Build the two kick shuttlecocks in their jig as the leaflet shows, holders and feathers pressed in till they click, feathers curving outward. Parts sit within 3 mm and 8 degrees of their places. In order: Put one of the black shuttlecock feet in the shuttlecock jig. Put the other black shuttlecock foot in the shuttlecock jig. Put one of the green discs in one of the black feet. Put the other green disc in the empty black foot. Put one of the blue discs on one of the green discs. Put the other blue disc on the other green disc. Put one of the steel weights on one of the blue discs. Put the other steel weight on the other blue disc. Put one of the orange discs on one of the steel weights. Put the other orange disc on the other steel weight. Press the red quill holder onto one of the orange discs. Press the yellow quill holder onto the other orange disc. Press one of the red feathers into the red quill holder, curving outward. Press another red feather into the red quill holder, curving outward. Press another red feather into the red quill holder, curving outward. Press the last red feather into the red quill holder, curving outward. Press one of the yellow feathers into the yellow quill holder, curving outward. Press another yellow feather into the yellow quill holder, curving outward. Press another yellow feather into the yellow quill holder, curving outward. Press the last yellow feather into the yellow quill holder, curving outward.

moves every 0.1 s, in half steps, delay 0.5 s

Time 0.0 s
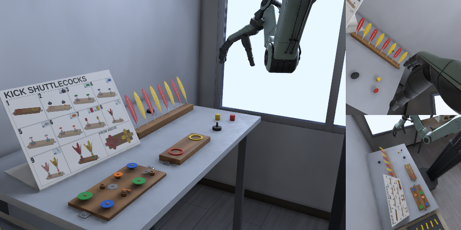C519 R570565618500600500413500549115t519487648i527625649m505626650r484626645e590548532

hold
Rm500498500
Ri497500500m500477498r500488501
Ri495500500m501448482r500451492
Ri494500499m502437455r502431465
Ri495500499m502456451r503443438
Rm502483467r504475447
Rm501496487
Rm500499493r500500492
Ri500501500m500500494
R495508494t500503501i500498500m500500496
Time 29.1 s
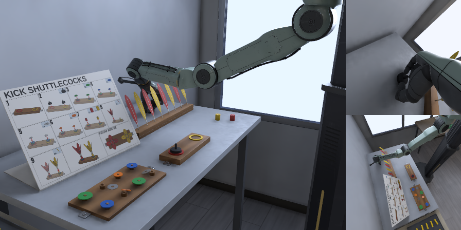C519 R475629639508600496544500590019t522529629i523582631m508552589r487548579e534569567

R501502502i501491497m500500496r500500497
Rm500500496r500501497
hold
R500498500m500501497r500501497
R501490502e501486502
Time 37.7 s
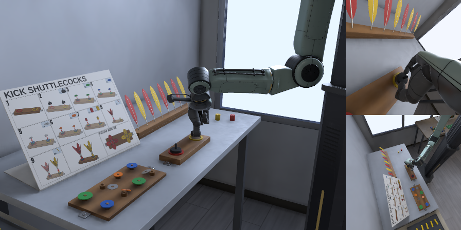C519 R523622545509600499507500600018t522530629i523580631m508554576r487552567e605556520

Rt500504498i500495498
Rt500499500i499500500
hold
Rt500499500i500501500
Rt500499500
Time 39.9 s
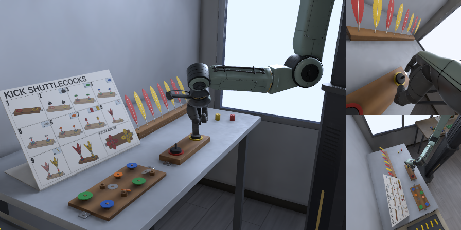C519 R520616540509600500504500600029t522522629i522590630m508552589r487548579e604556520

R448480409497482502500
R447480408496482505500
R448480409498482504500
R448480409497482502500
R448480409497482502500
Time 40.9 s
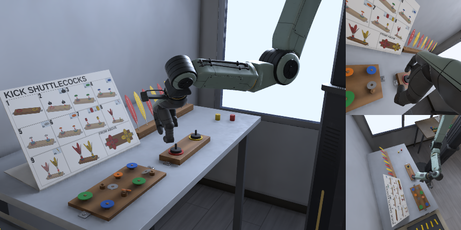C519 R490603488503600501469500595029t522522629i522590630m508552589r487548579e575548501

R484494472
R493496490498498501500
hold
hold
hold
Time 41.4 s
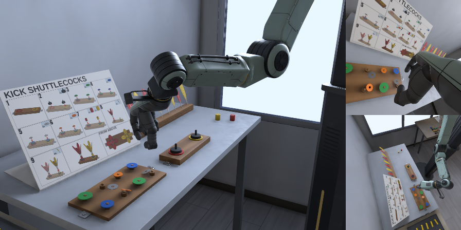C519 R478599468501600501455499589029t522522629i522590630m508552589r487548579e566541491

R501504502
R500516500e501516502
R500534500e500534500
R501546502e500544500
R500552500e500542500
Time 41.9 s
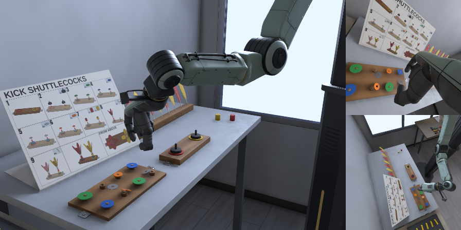C519 R476598464500600500453500588029t522522629i522590630m508552589r487548579e564540489

R500546500e500540500
R500540500e500540500
R501540502e500540500
R501536502e500540500
R500524500e500540500
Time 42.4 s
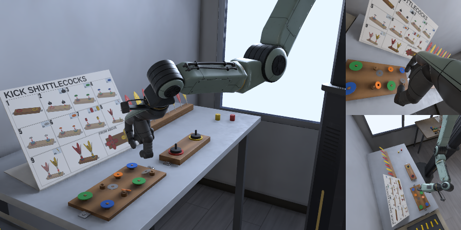C519 R476607464500600500453500588029t522522629i522590630m508552589r487548579e564548489

hold
hold
hold
hold
hold
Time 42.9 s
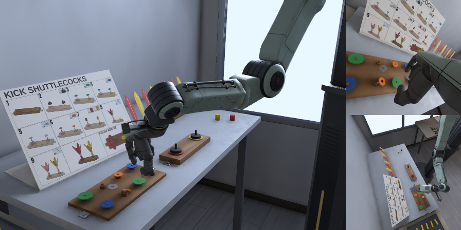C519 R476617464500600500453500588029t522522629i522590630m508552589r487548579e564557489

R500512500
R502522499
R502528499
R502530499500498500500
R500528500
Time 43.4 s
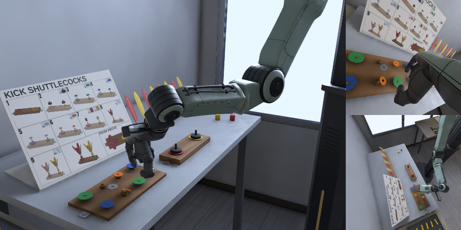C519 R476618464500600500453500588029t522522629i522590630m508552589r487548579e564560489

R500522500500500500500
R500512500
hold
hold
Rt500502500i500498500
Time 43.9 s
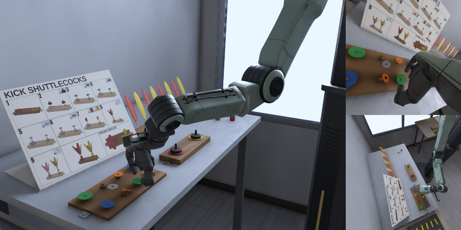C519 R476625464500600500452500588029t522522629i522590630m508552589r487548579e564560489

Rt500505500i500495500
hold
Rt500504499i500495500
Rt500504500i500495500
Ri500495500
Rt500501500i500498500
Rt500500499m500500499
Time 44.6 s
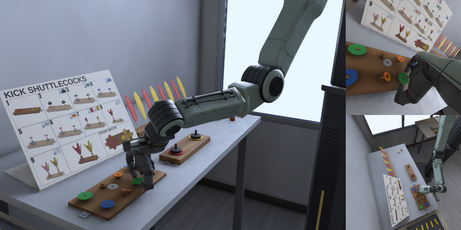C519 R476627464500600500453500588026t522524629i522587630m508552589r487548579e564559488

R501498502t501501499i501497499m500500496r500500497
R501484502t501502499r500500496
R504468505t501503500i501496499m500500496
R515458526500498500500t500504499i500496499m500500496r500500497
R528460551500496500500m500500496r500500497
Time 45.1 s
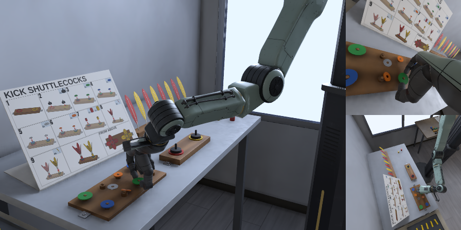C519 R476627464500600500453500588019t522529629i523582631m508552589r487548579e564559488

R538466571500496500500i501496499m500500496r500500497
R544474582500494500500m500500497r500501497
R546480585502494499500m500501497
R548482584502494499500
R549480586502494499500i500495498r500501498
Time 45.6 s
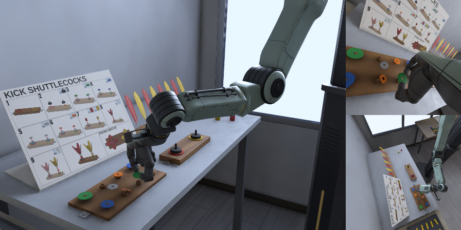C519 R477621466500600500452500588017t523530629i523580630m508552584r487548575e567562491

R547480587502494499500
R546480585502494499500
R544482579500494500500
R536488565
R526496548503498500500
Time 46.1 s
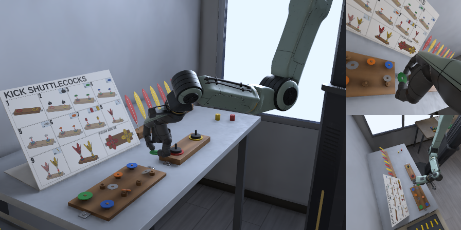C519 R490613490500600500446500584016t523531629i524580631m508553578r487549571e586573509

R516508528
R507518512502498499500
R502514503
hold
hold
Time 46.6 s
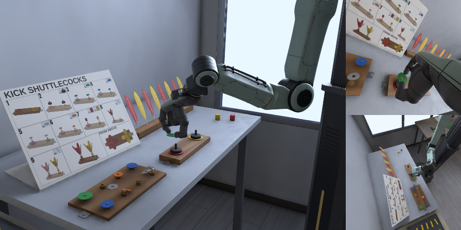C519 R501608510500600499443501582016t523531629i523580631m508553578r487550569e599575517

R500508500506500498500
R500516500510500497500
R499520498512500496500
R500522497512500496500
R500522497
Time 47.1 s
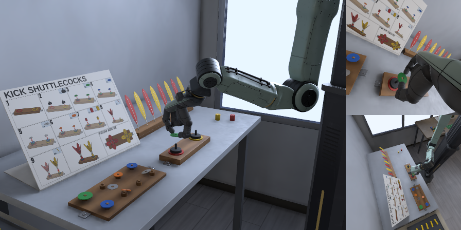C519 R503610514500600500441500581016t523531629i523580631m508553578r487550569e603576519

R500520500503500500500
R498518501
R500518500
R500520500
R500524500
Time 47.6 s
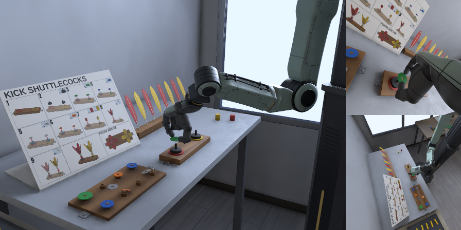C519 R504615514503600509441495581016t523531629i523580631m508553578r487550569e602575518

hold
R501504502
hold
hold
hold
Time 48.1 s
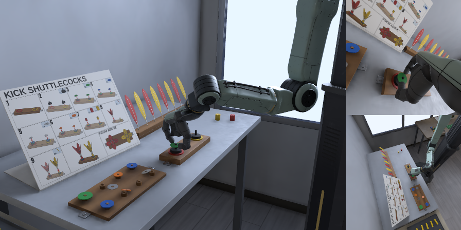C519 R503620514503599510441494581016t523531629i523580631m508553578r487550569e602576518

hold
Rt500501500i501497499
Rt500501500i500499500
Rt500499500i500501500
hold
Rt500498500i500502500
Rt500497500i499504500m500499504r500499503
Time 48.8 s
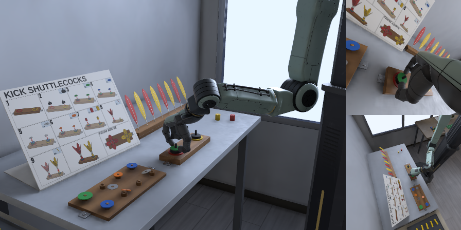C519 R503622514503599510441494581016t523531629i523580631m508553578r487550569e603576518

Rt499493500i499507499m500500507r500499506
Rt499493500i499507499m500500507r500499507
Rt499496500m500500506r500499506
Rm500500504r500500504
Rm500500503
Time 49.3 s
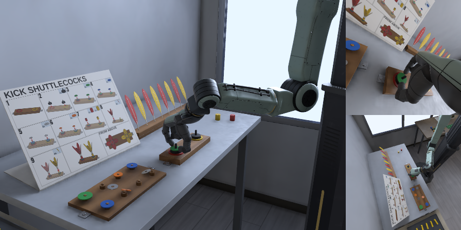C519 R504622514503599510441494581019t523529629i523582631m508553578r487550569e603576518

Rr500500501
R499492498r500500501
R499478498
R492468489499496498500
R472468469499488498500
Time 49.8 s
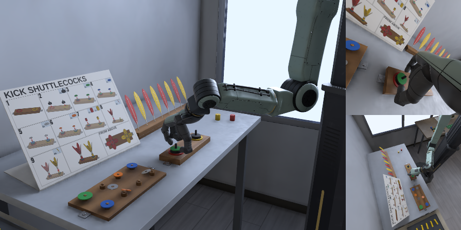C519 R504622514503599510441494581029t522522629i522590630m508553588r487549579e603576518

R452476449497480500500
R441488434497474500500
R436496428497472500500
R436498428497472500500
R436498428496472501500
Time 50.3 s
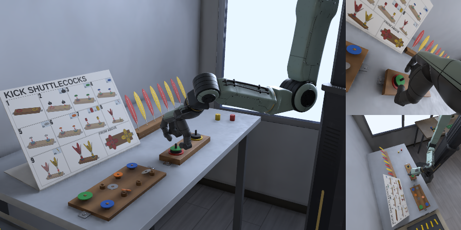C519 R501616511503599510438494578029t522522629i522590630m508553589r487549580e599575516

R435496429494472502500
R435496429493470500500
R435498429496470501500
R434498427496472501500
R435498426496472501500
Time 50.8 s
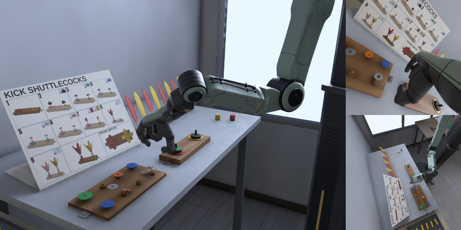C519 R485615493502600508421496562029t522522629i522590630m508553589r487549580e588573511

R435496426494470502500
R435496429494470502500
R435496429496472501500
R435498429496472501500
R438500434494474502500
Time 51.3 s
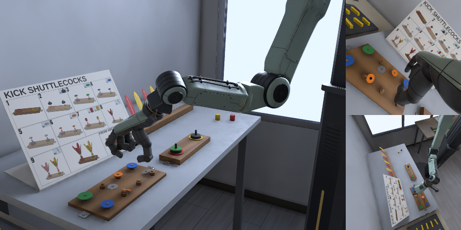C519 R467614473501600505408499538029t522522629i522590630m508553589r487549580e574568502

R448504444494478502500
R462512459496484501500
R479522478496490501500
R492524493
R500514500
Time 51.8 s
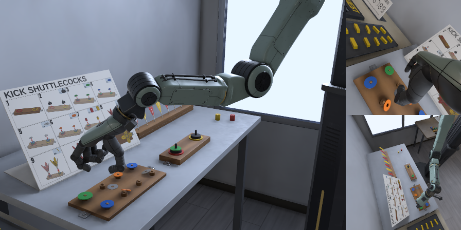C519 R449614453501600502401500512029t522522629i522590630m508553589r487549580e557557493

R501504502
hold
hold
R502512499
R502522499501498502500
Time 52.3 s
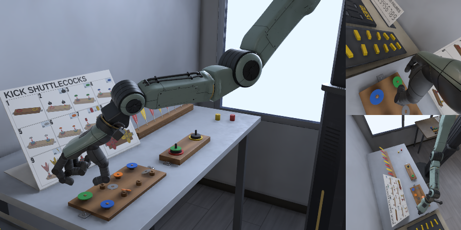C519 R442618444501600500400501501029t522522629i522590630m508553589r487549580e547548488

R502528499
R502528499
R502526499
R500520500
R500512500
